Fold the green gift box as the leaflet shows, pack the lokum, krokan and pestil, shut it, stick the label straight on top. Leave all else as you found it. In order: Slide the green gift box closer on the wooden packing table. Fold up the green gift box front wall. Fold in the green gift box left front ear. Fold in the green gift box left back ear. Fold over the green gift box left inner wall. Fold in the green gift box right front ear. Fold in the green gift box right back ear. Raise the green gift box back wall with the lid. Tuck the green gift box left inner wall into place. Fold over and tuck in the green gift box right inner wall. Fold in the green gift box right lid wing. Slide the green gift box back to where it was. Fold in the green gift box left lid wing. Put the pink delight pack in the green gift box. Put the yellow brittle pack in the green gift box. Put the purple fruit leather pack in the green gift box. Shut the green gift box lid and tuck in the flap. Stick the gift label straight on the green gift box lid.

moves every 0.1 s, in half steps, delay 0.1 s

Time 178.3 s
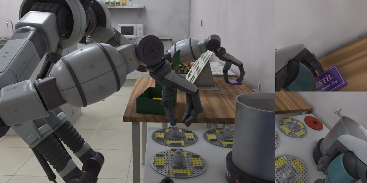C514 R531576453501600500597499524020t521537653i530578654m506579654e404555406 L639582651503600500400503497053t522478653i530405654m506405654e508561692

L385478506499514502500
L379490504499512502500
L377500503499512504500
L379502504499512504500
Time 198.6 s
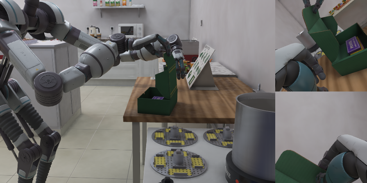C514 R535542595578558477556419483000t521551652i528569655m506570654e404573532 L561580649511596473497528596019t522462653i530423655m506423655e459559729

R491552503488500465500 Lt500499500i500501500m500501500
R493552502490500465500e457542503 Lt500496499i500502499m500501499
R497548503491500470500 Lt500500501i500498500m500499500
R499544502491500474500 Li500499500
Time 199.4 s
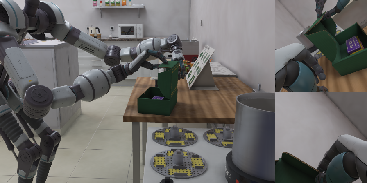C514 R533554596593523472522403493000t521550653i528568655m506568654e392584534 L562580649511596473497527596017t522461654i530424654m506424654e459560729

hold
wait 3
Ri501483493m501494498
L504502501
hold
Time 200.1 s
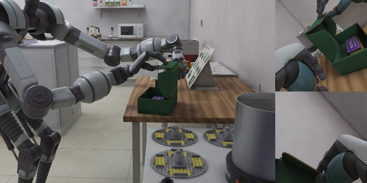C514 R533554596594521472520402494000t522549653i529568655m506568654e392585534 L562580649511596473497527596017t522461654i530424654m506424654e459560729

hold
L503502499
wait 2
R501514503t501515495i500490496m500497499 L502502501
R501518503t500502500i500498500m500499500
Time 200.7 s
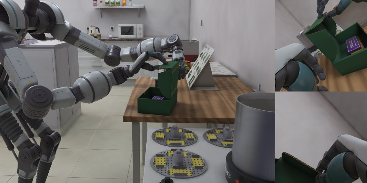C514 R533554596594521472520402494000t522549653i530568655m506568654e392585534 L562580649511596473497527596017t522461654i530424654m506424654e459559728

R501526503t500499500i500501500m500501500
R506530500
R513534498501500504500t500500499i500499499m500500499
R520534496502500507500t500500499i500499499m500499499
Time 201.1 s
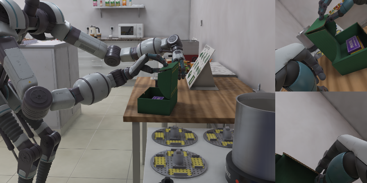C514 R533558596594522472521402494006t521546654i530572656m506573655e391586535 L562580649511596473497527596017t522461654i530424654m506424654e459559729

R523532495t500498499i500501499m500501499
R520532496501498509500t500493499i500505498m500503498
R501520503504498514500t500490500i500507498m500505497e497498495
R479502508508498521500t500489501i500505497m500505497e492498487
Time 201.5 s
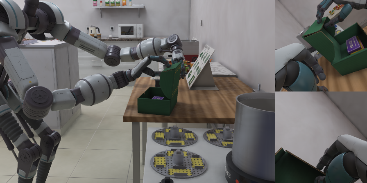C514 R535561595593525473524403493024t521540653i530585656m506585655e391586535 L562580649511596473497527596017t522461654i530424654m506424654e459559729

R465478512510496528500t500489500i500505496m500506497e490492478
R463456509513492531500t500489500i500508497m500510498e498482472
R469442505517490533500t500489500i500510498m500512499e508468467
R479440502519488533500t500492500i500508499m500509500e519458466
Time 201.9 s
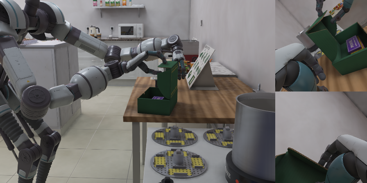C514 R529556597588543478541410487044t521528653i530593652m506594652e390585532 L562580649511596473497528596017t522461654i530424654m506424654e459559728

R492440499519486533500i500504501m500501502e527450467
R502444494521484534500i500498502m500496502e534444467
R509448492523486533500i500496502m500495501e536442472
R513452492523486533500
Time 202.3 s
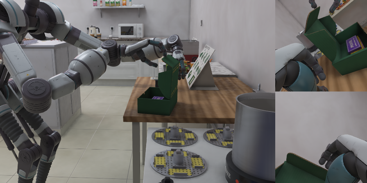C514 R527545597575565496564425480053t521522653i530596654m506596654e397573524 L562581649511596473497527596017t522461654i530424654m506424654e459559728

R520458490523488533500i500498501
R525462489523488533500
R526468489526490531500
R527472488526490531500e534450492
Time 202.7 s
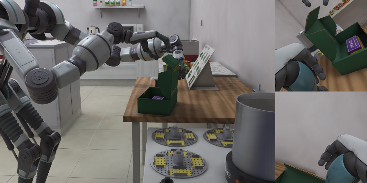C514 R530538596561578511578442476052t521522653i530594655m506595654e403564522 L562581649511596473497527596017t522461654i530424654m506424654e459559728

R527478488526492531500
R530482486526494531500
R529492488526494529500
R531498489526496529500
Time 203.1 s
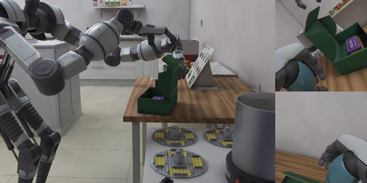C514 R536534595540587531591468472052t521522653i530594655m506595654e411554522 L562581649511596473497527596017t522461654i530424654m506424654e459559728

R531502487526496529500
R531502487526496531500
R531510489526498531500
R530512491526500531500e531476522
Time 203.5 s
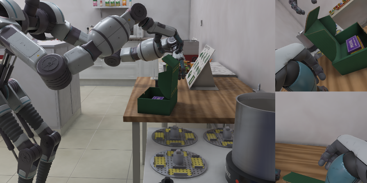C514 R541535593520586547596494471052t521522653i530594655m506595654e417549526 L562581649511596473497527596017t522461654i530424654m506424654e459559728

R530520497526502531500e529478526
R531520495524502531500
R532524498524502531500
R530526497523502528500
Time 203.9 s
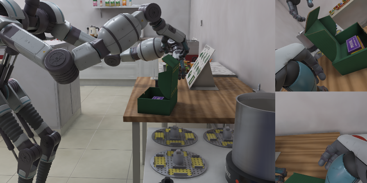C514 R546539593501578562594520472052t521522653i530594655m506595654e424545532 L562581649511596473497527596017t522461654i530424654m506424654e459559728

R523520499518502522500
R515514499512502514500
R506506500504502508500
hold
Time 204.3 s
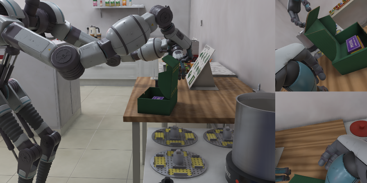C514 R550542593493572569590534474052t521522653i530594655m506595654e427543537 L562581649511596473497527596017t522461654i530424654m506424654e459559728

hold
hold
hold
R498510499502500501500 L504508487500506500500
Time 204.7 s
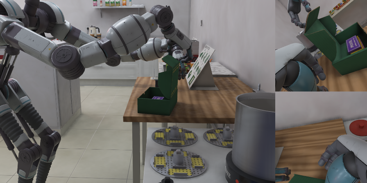C514 R550542593493572569590534474052t521522653i530594655m506595654e427543537 L562581649511596473497527596017t522461654i530424654m506424654e459559728

R496520499501502503500 L510514468501510498500
R496526499501502504500 L517526438501520496500
R492526499501502504500 L523534419504526495500
R473526506501500504500 L521540406504528495500
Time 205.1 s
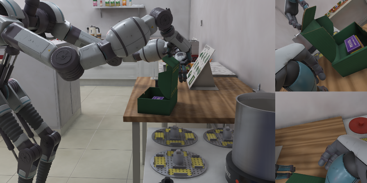C514 R548546593492571570589536473052t522522653i530594655m506595654e426545537 L565585639509596472510527596017t522461654i530424654m506424654e464556716

R450530513 L514538404504524495500
R433532521 L490534405503516497500
R423540524496498499500 L471528407501508498500
R425544525489496488500e440556464 L458526413
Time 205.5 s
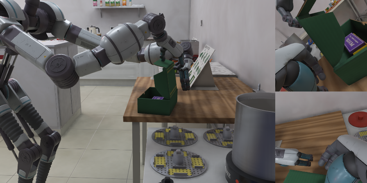C514 R537552596492572569589536472052t522522653i530594655m506595654e419555533 L565592620508596472522525594017t522461654i530424654m506424654e468553699

R432548523483496476500t498500500 L455524423
R441550519479496466500 L459518445
R450550518480496464500 L467512466
R464542514484498470500 L481502486
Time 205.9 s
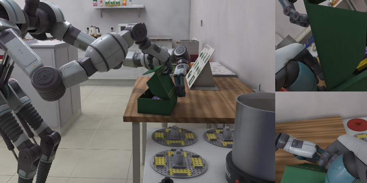C514 R525562600506581559595514471053t522520653i530594655m506595654e405566526 L557596608508596473522525594017t522460654i530424654m506424654e465560697

R480536510488498477500t498501500 L493502496
R490530505489498482500t498502500m500499500 L500500500500500500500
R492530504489498482500t500504500i500498500 L502502501t500500499
R495524503486500483500t500508499i500496499
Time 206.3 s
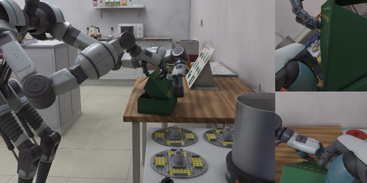C514 R522567601517583553596499471055t521519653i530594655m506595654e399571524 L556596607508596472522525594017t522460654i530424654m506424654e464561697

R499520502484502484500
R504518501483502486500i500498500
R506520500481502486500t499505500m500498500 Li500499500
R508522501475504486500t499503500m500499500 Lt500496500i500501500m500501500
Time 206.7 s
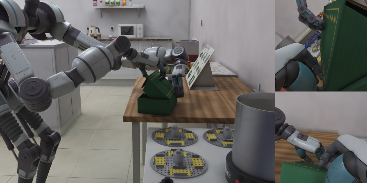C514 R521571602526586544595486471048t522523653i530590654m506595654e395574524 L556596607508596472522525594016t522460653i530424654m506424654e464561697

R508524502471506487500t499498500i500504500 Lt500497500
R508518501478504491500e505500504
Rt498500500e504498499 Lt500498500i500502500
Rt498503500
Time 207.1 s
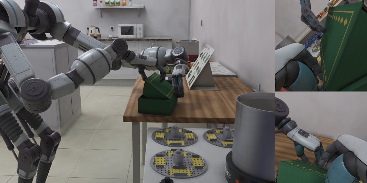C514 R522574602534590529593474472056t522517653i530594654m506594654e395575525 L556596607508596472522525594013t521458653i529424654m506425654e464561697

Rt498505500
Rt498507500 Lt501500500
R508504496497502497500t499502500i500497500m500497500 Lt500501500i501500500
R512506495493502496500i500496500m500496500 Lt500502500
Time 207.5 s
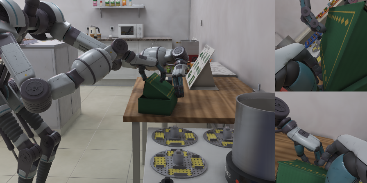C514 R522574602534590529592474472056t522517653i530594654m506593654e395575525 L556596607508596472522525594012t521457653i529425655m506425654e464561697

R511510497488502492500i500496500m500496500
R506512500483502488500t499502500i500496500m500496500
R501516503480504483500t499505500i500500501m500501500 Lt500501500
R499516504480506483500t499514500i500497500m500499500 Lm500499500
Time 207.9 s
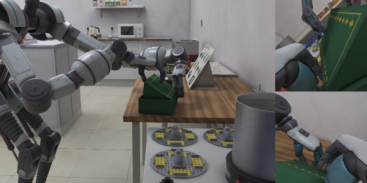C514 R522575602540589520590465474057t523511653i530589654m506589654e394576526 L556596607508596472522525594014t521458653i530425655m506425654e464561697

R497516503482506484500t500523498i500492498m500497499
R499512502482506484500t500530496i500487497m500494498
R499514502482506484500t501526497i500492498
R502516501484508484500t500516498i500499500m500499500e492514512 Lt501501500
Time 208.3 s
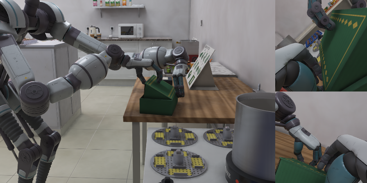C514 R520577602549587508585454476038t522523652i530578652m506584652e392580527 L557596607508596473521525594014t521459653i529425654m506424654e464561697

R504516501484508484500t500507499i500505501m500503501 Li501499500
R504518501482508484500t500501500i500508501m500505501
R503522503480510483500t500499500i500508501m500504501
R501526504477512480500i500505501 Lt500499500
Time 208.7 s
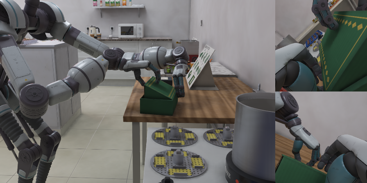C514 R519579603557582496579444477048t522519653i530586653m506588653e390583530 L557596607508596473521525594015t521460653i529426654m506424654e464560697

R501522503480512483500 Lt500498500i501500500m500501500
hold
Lt500499500i501499500
hold
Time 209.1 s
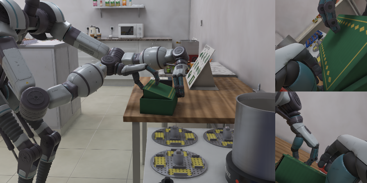C514 R518582603562577487574437478051t521517653i530588654m506589654e389586533 L556596607508596472521525594012t521458653i529426654m506425654e464561697

R500500500500500500500 L500500500500500500500t500501500
hold
Rt500507500i500497500m500498500
hold
hold
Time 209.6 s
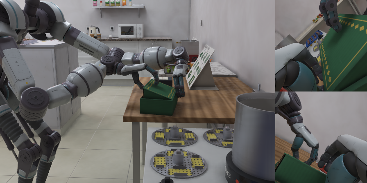C514 R517582604562578487575437478047t521520653i530587654m506588654e388587533 L557596607508596473521525595013t521459653i530426654m506425654e464560697

Lt500502500i500498501m500499500
Li500497501
R509502497
R514502494497502497500
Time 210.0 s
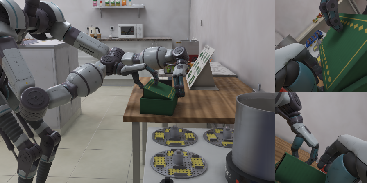C514 R518582604562578487575437478044t521521653i530586654m506587654e388587533 L557596607508596473521525594016t521460653i529425654m506424654e464560697

R517502493495502496500
hold
Rt501506500
Li501498500
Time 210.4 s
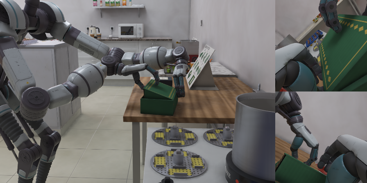C514 R519582603562577485574436479048t520518653i530586654m506587654e389587534 L557596607508596473520525595017t521460653i530423655m506424654e465560697

Li502498501
hold
hold
hold
hold
hold
Li501499500
hold
hold
hold
hold
hold
Li501499499
hold
Li501499500
hold
hold
Li501499501
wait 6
R504500495499500508500 Lt500501500i501498500m500499500
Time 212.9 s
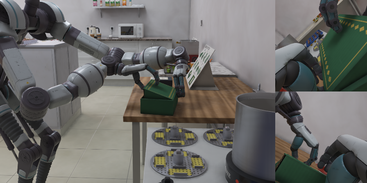C514 R519582603562577485574436479048t520518653i530586654m506587654e389587534 L557596607508596473520525595017t521460653i530424655m506424654e465560697

R499500496502498520500i500501500 L496500501t500505500i501493500m500495500
R496496499502496526500t501505500i500504500m500503500e526476491 L503492509500500500500i501492500
R492498499504496528500i500506500m500505500 L515482526500498500500i501493500
R492498499505498531500m500505501 L526464550498492499500i501496500
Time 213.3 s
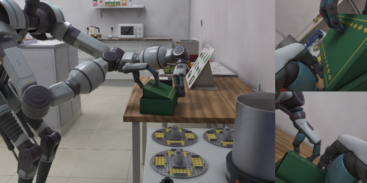C514 R516582603550586488583449479046t521522653i530589654m506590654e393583532 L558594609508596473520525595027t521465653i531417655m506419654e465560698

R494502500508500536500 L533458575498488499500i500501500
R493506502508500540500i500501500e541476511 L524460596499482502500i499503500
R492508504510500541500 L510466606499480502500
R492512504509500538500 L499470611497478503500
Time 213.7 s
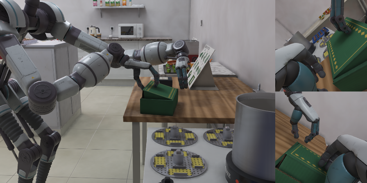C514 R514584604526596493594473478049t521524653i530592654m506595655e400579534 L563587627511596473509526596027t521465653i530418655m506419654e464560711

R493512502509500537500m499497499 L492468611495476503500
R493514502507500532500 L483472608495470503500e453524609
R496512501507502525500m500497499 L474480603495466503500
R497514501505502518500m500497500 L465484592492462499500
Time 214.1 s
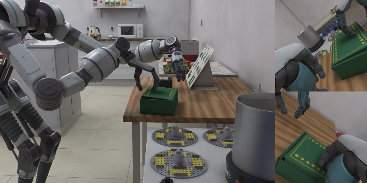C514 R512586604505600499597495477048t521524653i530593654m505592654e405577538 L560581648515595473489529595026t521465653i530419655m506419654e454565732

R498514499 L456488578490462499500
R498514499501500504500m500501500 L451492568490462497500
R498512499 L449494561490462497500
Ri500498500 L448496557490462497500
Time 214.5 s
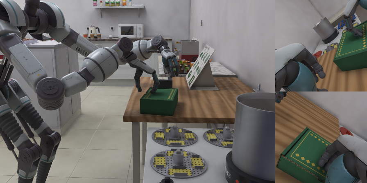C514 R511588605501600500597499476048t521524653i530593654m505592654e405577539 L551578663524593473465534587026t521465653i530419655m506419654e438571752

R500508500i500498501 L448498557490462497500
L450496558491462495500
L450498558493462496500
L449496555492464498500
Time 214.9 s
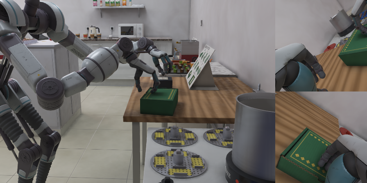C514 R511588605501600500597499476048t521524653i530592655m505592654e405577539 L541577674534591475444541572026t521465653i530419655m506419654e420575766

L449496555490464497500
L451496556490462497500
L451498556493462496500
L451498556493462496500
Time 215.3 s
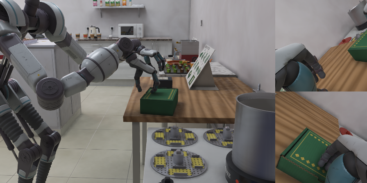C514 R511588605501600500597499476048t521524653i530592655m505592654e405577539 L531576685542588479429546553026t521465653i530419655m506419654e403581771

L451498556492462498500e412562472
L451498556492460498500
Ri500498499 L451498556494460498500
L451500554494460498500
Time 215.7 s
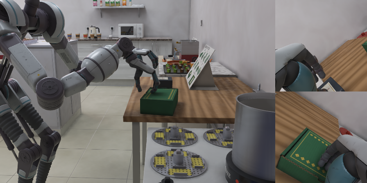C514 R511588605501600500597499476048t521524653i530592655m505592654e405577539 L522575695548586485420551533026t521465653i530419655m506419654e389590767

L456498553494464498500
L466500542496472499500
L476500528498480499500
Ri500498500 L490502512500488500500
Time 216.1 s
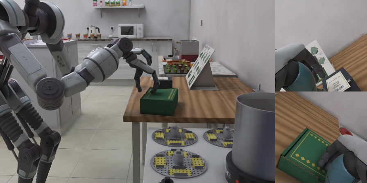C514 R511588605501600500597499476048t521524653i530593654m505592654e405577539 L513574705553585492416553513026t521465653i530419655m506419654e376600758

hold
L503502499
hold
hold
R501500498499494502500t500503500i500497500m500497500 L501508496500500494500
